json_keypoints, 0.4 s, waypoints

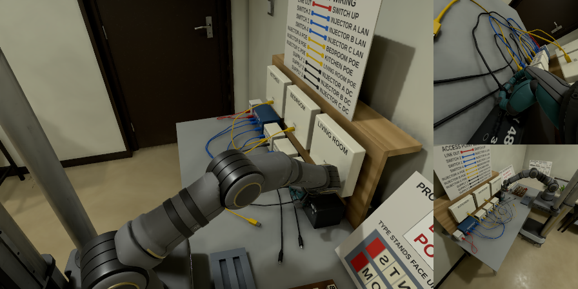R 534 284 778, 11 0 -99, -19 98 -2, 0, tips 18 31 90, 15 48 92, 5 38 53. Base. Camera 230 -285 1455, 8 81 -58, 99 -15 -7
{"arm": {"points": [520.9, 283.9, 897.7, 536.0, 274.0, 778.6, 532.1, 293.6, 778.2], "thumb": [17.7, 30.8, 90.5], "index": [15.5, 47.9, 91.9], "middle": [5.3, 37.7, 52.8]}, "base": [0.0, 0.0, 0.000]}

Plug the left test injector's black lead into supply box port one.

{"arm": {"points": [519.5, 283.9, 897.9, 534.8, 272.6, 778.9, 530.4, 295.0, 778.4], "thumb": [17.9, 27.8, 90.3], "index": [15.4, 50.6, 92.0], "middle": [5.3, 37.7, 52.7]}, "base": [-0.1, 0.0, 0.000]}
